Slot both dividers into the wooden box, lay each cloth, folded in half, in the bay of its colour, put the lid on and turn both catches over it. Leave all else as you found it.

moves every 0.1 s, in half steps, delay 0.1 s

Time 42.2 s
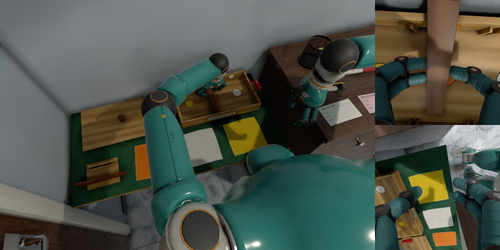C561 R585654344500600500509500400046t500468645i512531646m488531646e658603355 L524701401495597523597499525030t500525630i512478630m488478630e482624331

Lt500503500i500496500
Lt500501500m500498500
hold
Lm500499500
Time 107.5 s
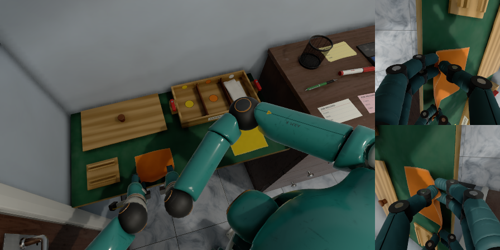C561 R484698309484582555522557421000t500493647i512503648m488503648e541635333 L457697300484582555477443579000t500510645i512493646m488496647e432626206

R495474512i500489495 L497474513t500496500i500505500
R498486506 L496486507t500494499i500505499
Lt500494499m500503499
Lt500498499i500502499
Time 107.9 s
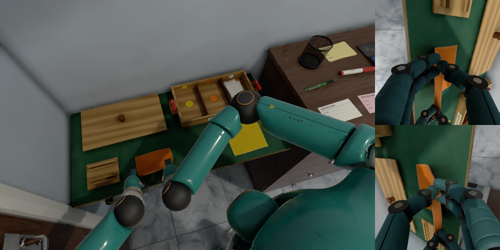C561 R484692312484582555522557421000t500494646i512502647m488502647e541631335 L457691303485582555477443579000t500507646i512497647m488497648e432622207

Lt500494497i500506497m500507497
R499498502e497490500 L500498503t500490495i500509496m500510496
R498482509494504500500e499470510 L498482511496504502500t500487494i500511495m500511495e498478514
R495460517486508501500e507454522 L493460523492506503500e498460530
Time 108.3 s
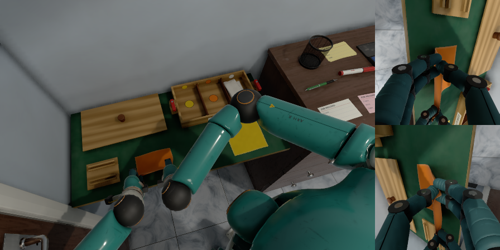C561 R483691312484582555522557421000t500494646i512502647m488502647e541630336 L456691303485582555477443579000t500506646i512499647m488498647e432622207

R493438526482512503500e516450530 L490438539489510504500
R494426532479516503500 L488426550486514504500
R493430529478522504500 L488428556483520507500
R494442524475526507500 L492442554483526507500
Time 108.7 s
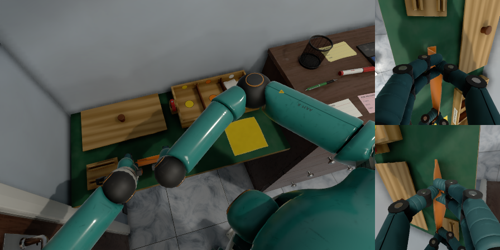C561 R482678318487589544512546412000t500494646i512502647m488502647e544621341 L454677312486586549487450585000t500506646i512499646m488498647e432612215

R496454520474532509500 L495456551484532510500
R497462516474534512500 L495462551484534510500
R497468513475536513500 L498466551484534512500
R497470513474536514500 L500468551485534514500
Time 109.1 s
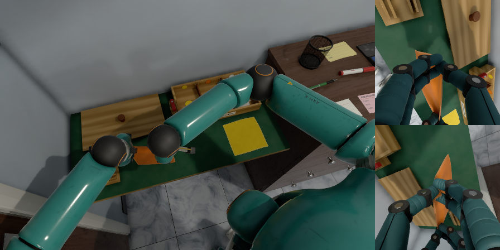C561 R481668321489595529487528405000t500494646i512502647m488502647e548619346 L453668323491591540511461591000t500506646i512499646m488499647e434605228

R497470516475536516500 L502470549487534515500
R495470514479536518500 L503470551487534515500
R494472516480536520500 L506470551488534516500
R492472515483534520500 L507470549490534518500
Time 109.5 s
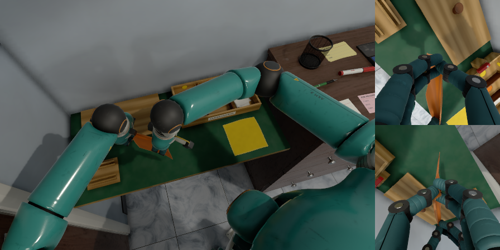C561 R480662324483597516459508409000t500494646i512502647m488502647e554620350 L454662334490594533538473588000t500506646i512499646m488499647e439601241

R492474515486532519500 L507474543493532517500
R494476510488528519500 L507476538495528514500
R495482509490522518500 L505482528495520512500
R496488507491514513500 L504486520496512510500
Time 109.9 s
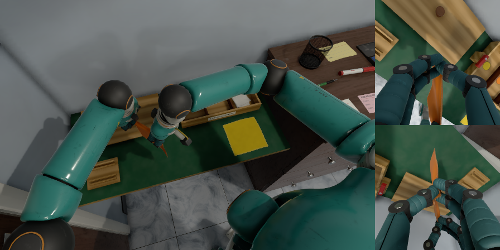C561 R478656327470595511439490422000t500494646i512502647m488502647e559622353 L455656343486594530560484578000t500506646i512499646m488499647e447598253

R497494503496506507500 L502496510
L502498504500502503500
R500500500500500500500
hold
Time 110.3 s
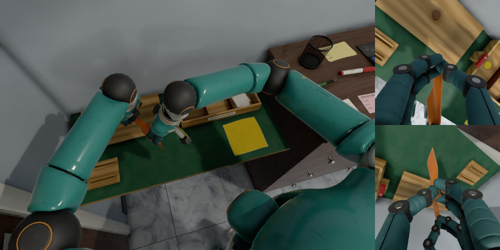C561 R478656327468594509437486424000t500494646i512502647m488502647e560623354 L456655345484594530563486576000t500506646i512499646m488499647e448597254

hold
B501500497
B503499487
B506498474
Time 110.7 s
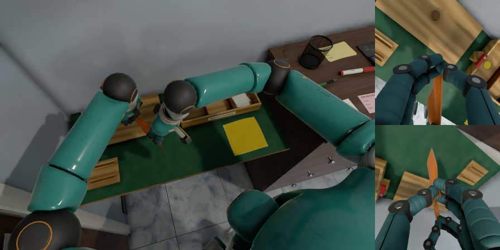C561 R478656328468594510437486424000t500494646i512502647m488502647e561623354 L456655346485594530563486576000t500506646i512499646m488499647e448597255

B508497460
L500502503 B511497449
R500500500 B513496439
B515495432
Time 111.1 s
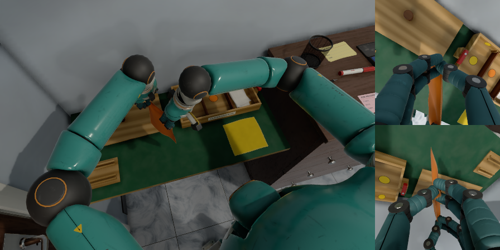C561 R489656342469594514427486433000t500494646i512502647m488502647e572623357 L469655362489594532573486567000t500506646i512499646m488499647e449597270

B515495427
B516495425
B516495426
B515495429
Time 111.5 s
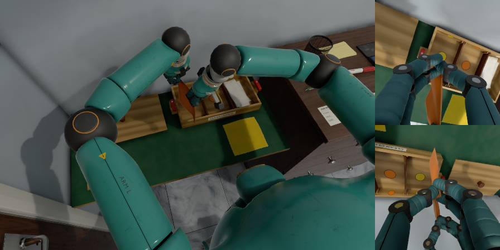C561 R510656362473594520414486450000t500494646i512502647m488502647e594623358 L496655386496594534586486550000t500506646i512499646m488499647e455597300

B513495435
B512496444
B510497455
B507498467
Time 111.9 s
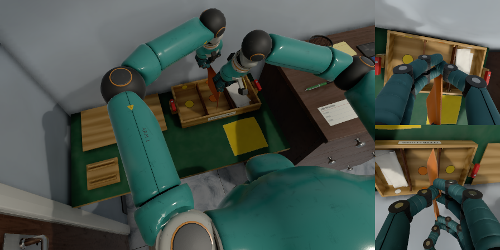C561 R532656375477594525407486467000t500495646i512502647m488502647e614623355 L522655402502594534593486533000t500506646i512499646m488499647e467597326

B504499480
hold
hold
hold
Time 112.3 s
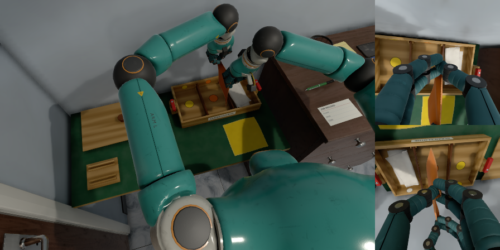C561 R538656377478594526405486472000t500495646i512502647m488502647e621623354 L529655405504594534595486528000t500506646i512499646m488499647e472597334

hold
hold
hold
hold
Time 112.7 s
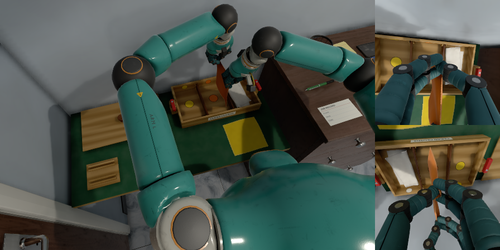C561 R537656377478594526405486472000t500495646i512502647m488502647e621623354 L529655405504594534595486528000t500506646i512499646m488499647e472597334

hold
hold
hold
hold
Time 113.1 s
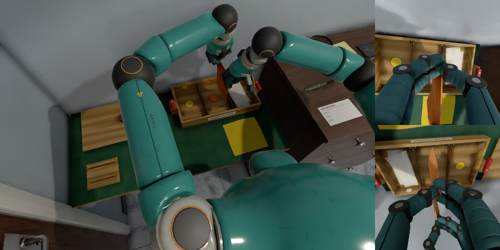C561 R537656377478594526405486472000t500495646i512502647m488502647e621623354 L529655405504594534595486528000t500506646i512499646m488499647e472597334

hold
hold
hold
hold
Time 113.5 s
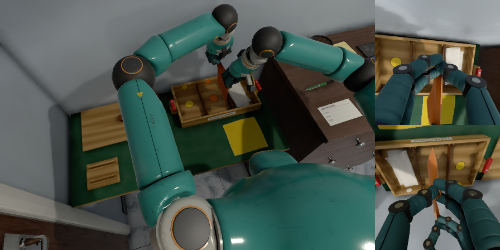C561 R537656377478594526405486472000t500495646i512502647m488502647e621623354 L529655405504594534595486528000t500506646i512499646m488499647e472597334

hold
hold
hold
R508512513500502500500 L512508516500502500500
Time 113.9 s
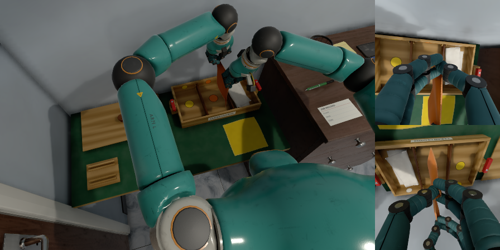C561 R537656377478594526405486472000t500495646i512502647m488502647e621623354 L529655405504594534595486528000t500506646i512499646m488499647e472597334

R517526526500504500500 L522520529500504500500
R520538533500504500500 L523534527500504500500
R516542528500504500500 L516542518500504500500
R510546517 L505550509
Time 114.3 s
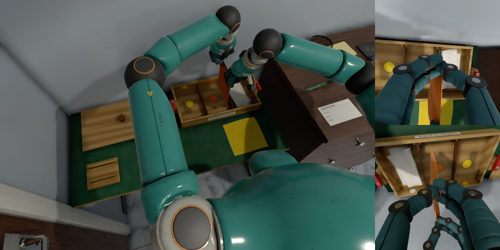C561 R541662383479594526404486474000t500495646i512502647m488502647e623625353 L533660409505594533595486526000t500506646i512499646m488499647e477600336

R503548506 L496552501
R494550499 L484550496
R484548496 L477546493
R473544492 L465540491
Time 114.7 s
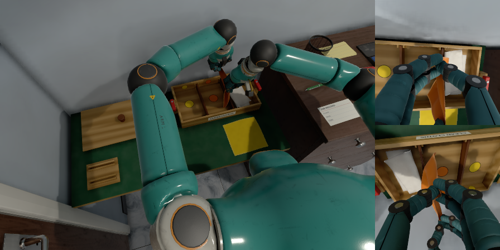C561 R541672384480594526404486474000t500495646i512502647m488502647e624630352 L531671409505594533596486525000t500506646i512499646m488499647e478606336

R467538490 L459534491
R461534487 L457532490
R459530489 L457532488
R459530489 L457532488
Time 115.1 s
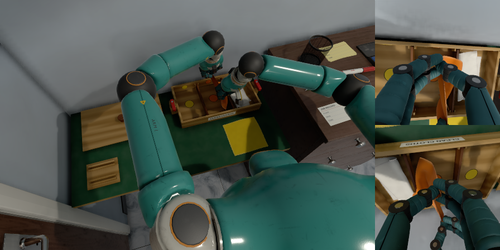C561 R533680382480594526404486474000t500495646i512502647m488502647e619635351 L523678407505594534596486525000t500506646i512499646m488499647e471609334

R461530491 L457532488
R459532489 L459530489
R459532489 L461530491
R465532489 L480532495
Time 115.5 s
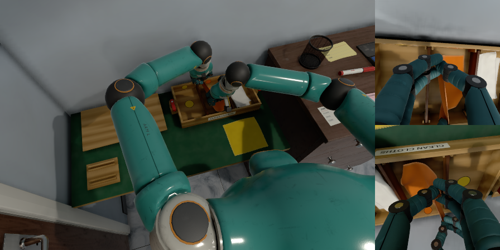C561 R524688379480594526404487474000t500495646i512502647m488502647e608639349 L513686405505594533596486525000t500506646i512499646m488499647e462613330

R475534493 L500530500
R504530501 L525524507
R531522510 L543518512
R547520514 L551518513
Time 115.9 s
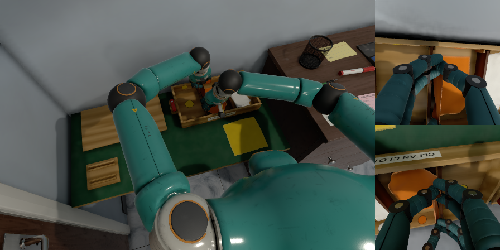C561 R522694379480594527404487474000t500495646i512502647m488502647e606641348 L515691406505594533596485526000t500506646i512499646m488499647e464616331

R547518512500500502500 L549520512
R541518511 L541520511
R531514508 L533516508
R518508504 L520508505
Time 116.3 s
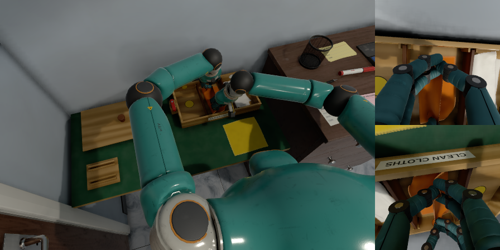C561 R532698382479594526404486474000t500495646i512502647m488502647e617644347 L526696408505594533596486526000t500506646i512499646m488499647e475620335

hold
hold
hold
hold
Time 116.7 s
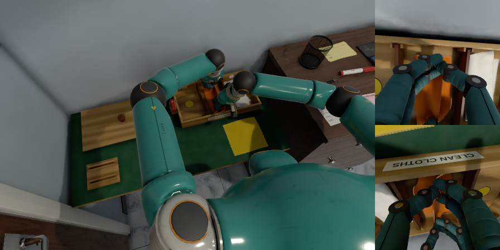C561 R533698382479594526404486474000t500495646i512502647m488502647e618644347 L527696408505594533596486526000t500506646i512499646m488499647e475620335

Rt500510495i500492496m500492496 Lt500490495i500507497m500508496
Rt500503497i500499498m500500498 Lt500497497i500499498m500500497
R500500500t500493499i500509499m500509499 Lt500507499i500490500m500491499
Rt500489500i500513500m500513500 Lt500511500i500486500m500487499
Rt500488501i500513501m500514501 Lt500512501i500486501m500486501
Rt500494501m500508501 Lt500506501i500492501m500492501
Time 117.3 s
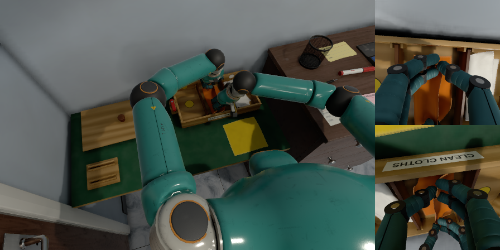C561 R533698382479594526404486474001t500489645i512508646m488508646e618644347 L527696408505594533596486526001t500511645i512492646m488492646e475620335

Ri500503500m500503500
hold
R502494500 L500494500
R504478501 L502480500i500501500m500501500
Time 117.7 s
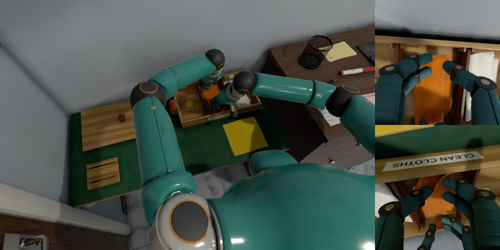C561 R533698382479594526404486474015t500483646i512515647m488515646e618644347 L527695408505594533596486526015t500517646i512485647m488485647e475620335

R506464503 L506464503
R508456503 L512456504
R512458502 L514456502
R512462504 L512462502
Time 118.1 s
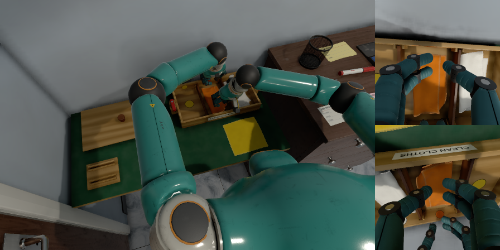C561 R534690382479594526404486474015t500483646i512515647m488515646e619641349 L528688409505594533596486526014t500517646i512485647m488485647e475617335

R508472503 L508474503
L504488503
hold
hold
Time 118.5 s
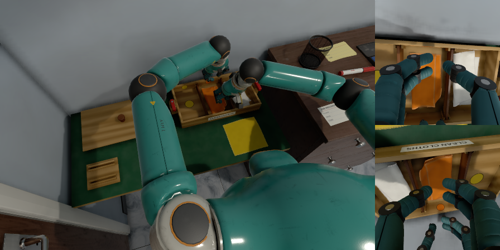C561 R536686383479594526404486474015t500483646i512515647m488515646e620638350 L529683409505594533596486526014t500517646i512485647m488485647e476614336

hold
R507486493498492498500t500493500i500508500m500508500 L499486490498492502500t500507500i500492500m500492500
R514474486496484497500t500484500i500516500m500516500 L499476480496484501500t500515500i500484500m500484500
R523474481496474497500t500486500 L499474474496476501500t500514500i500485500m500485500
R527484477497466496500 L498484469494468501500
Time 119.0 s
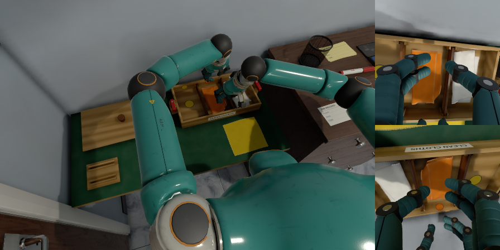C561 R538682381478595523407486467034t500474646i512525647m488525646e624636350 L529680406502595532593487533033t500526646i512476647m488476647e476611336

R531490480497462496500 L498492466492464499500
R533496482495462495500 L501498464492462499500
R533502482495462493500 L501502462492460499500
R531502482495460493500 L503504460492460499500
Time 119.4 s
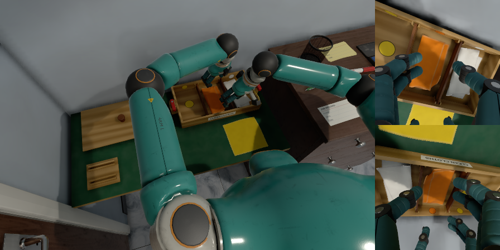C561 R545681376476596514419488443046t500468646i512531647m488531646e631634350 L529679399494596526581489558045t500532646i512469647m488469647e476609336

R530502484495460491500 L501504458490462499500
R530502484497460492500 L503504458490462497500e502494500
R528502486497460492500 L503506458491462495500
R528502486497460492500 L504504456491462495500
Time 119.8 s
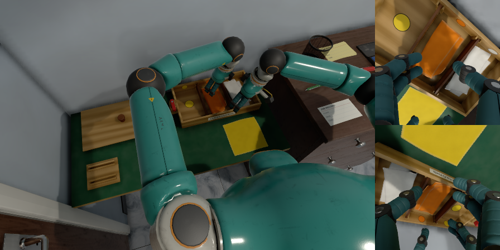C561 R550681373479598505436490424046t500468646i512531647m488531646e634633349 L529679391490598518564492577045t500532646i512469647m488469647e476608336

R526502487497460492500 L506506454491462495500
R524502487499460490500 L508504455493460495500
R524502489499460490500 L510506453493460493500
R522502489501460490500 L510504453493462493500
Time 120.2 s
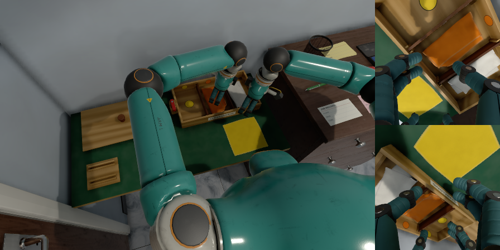C561 R556682369485599498461492408046t500468646i512531647m488531646e636631349 L530680381489599509539496592045t500532646i512469647m488469647e475609336

R521502491501462492500 L510504451493462493500
R519502490501462492500e504484503 L510504451493462493500
R517502490501460492500 L512506451495462491500
R515502490503460492500 L514506451497462492500
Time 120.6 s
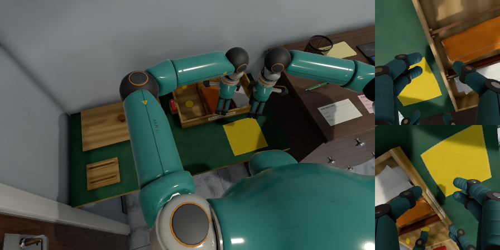C561 R562682367493600495492494400046t500468646i512531647m488531646e637627350 L533681369494600500507500600045t500532646i512469647m488469647e470611334

R513502490503464492500 L516504456497464494500
R511502491503470494500 L515504460497468494500
R509502493503476496500 L512504469497476494500
R506502497503484496500 L507502481497484496500
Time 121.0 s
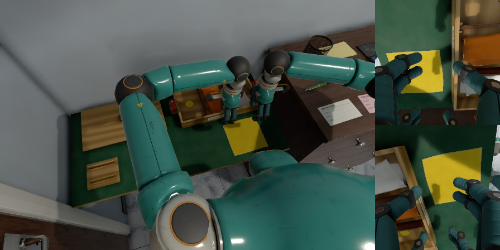C561 R564682365499600496517496402046t500468646i512531647m488531646e638626350 L536682359499600498482502598045t500532646i512469647m488469647e468613333

R502500498503492496500 L503500490
L501500496500498498500
L500500500
L500500502500500500500
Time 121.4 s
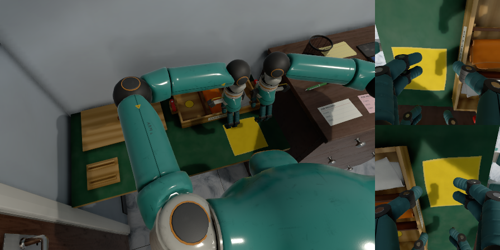C561 R565682364501600497523497403046t500468646i512531647m488531646e637626350 L537682357501600497477503597045t500532646i512469647m488469647e467613333

hold
L500500500 B499500500
B491497501
B477493504
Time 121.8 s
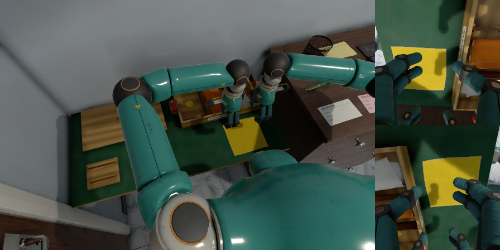C561 R565682364501600497523497403046t500468646i512531647m488531646e637626350 L537682357501600497477503597045t500532646i512469647m488469647e467613333

B463488506
B453485507
B449484507
B453486507
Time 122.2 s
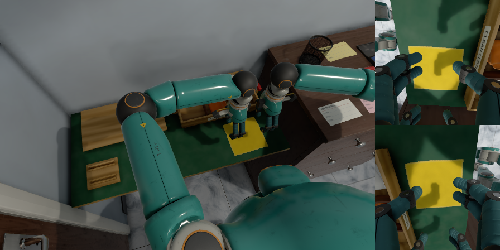C561 R570682351501600497524497403046t500468646i512531647m488531646e642626338 L542682344501600497476503597045t500532646i512469647m488469647e472613318

B463489506
B478493504
hold
R497502508498500500500
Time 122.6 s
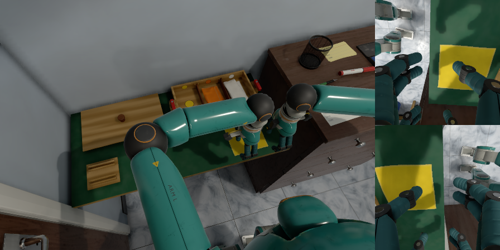C561 R576682334501600498526497403046t500468646i512531647m488531646e648626324 L548682326501600497474503596045t500532646i512469647m488469647e479613300

R497502508
hold
hold
hold
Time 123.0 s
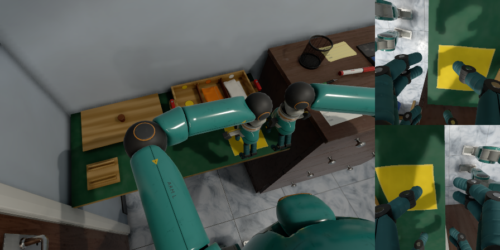C561 R575682337501600496526496403046t500468646i512531647m488531646e648626324 L547682328501600497474504596045t500532646i512469647m488469647e478613301

hold
hold
hold
hold
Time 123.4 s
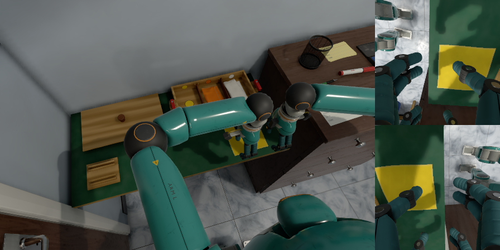C561 R575682336501600497526496403046t500468646i512531647m488531646e648626324 L547682328501600497474503596045t500532646i512469647m488469647e478613301

R502520502 L502520498
R503542505 L502542498
R505562505 L504560499
R503566507 L504562499
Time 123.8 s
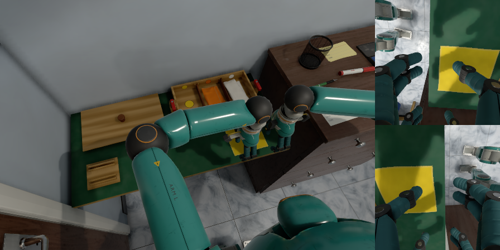C561 R576688337501600497526496403046t500468646i512531647m488531646e648630323 L548688328501600497474504596045t500532646i512469647m488469647e479617301

R503558505 L505556497
R501542504 L502542498
R502532502 L500532498500502500500
R500528500 L500528500
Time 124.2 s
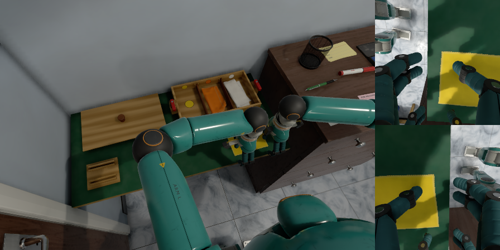C561 R576699338501600497526496404046t500468646i512531647m488531646e648634322 L548698327501600497474504596045t500532646i512469647m488469647e481622301

R500526500 L500526500
R500522500 L500522500
R500514500 L500512500
Lt500501500
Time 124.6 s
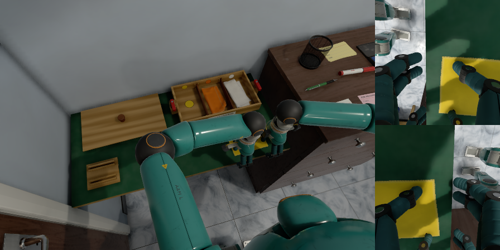C561 R576704338501600497526497404045t500469645i512531647m488531646e647637321 L548703327501600497474503597045t500531645i512469647m488469647e481625301

Rt500499500
hold
Rt500498500 Lt500502501
R501504492 L503504492
R505502485t500498501 L504502487
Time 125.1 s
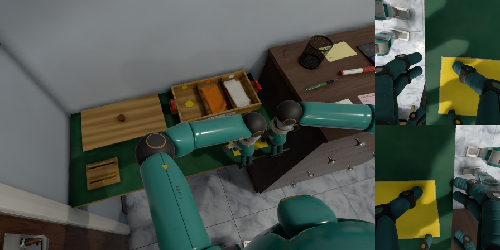C561 R576704338501600498526497403045t500469645i512531647m488531646e648637321 L548704327501600497474503597045t500531645i512469647m488469647e481625301

R506502477 L506502477
R507502469 L509504471498500500500
R510504465t500504500 L509504467t500496500
R512504465t500506500 L507504467
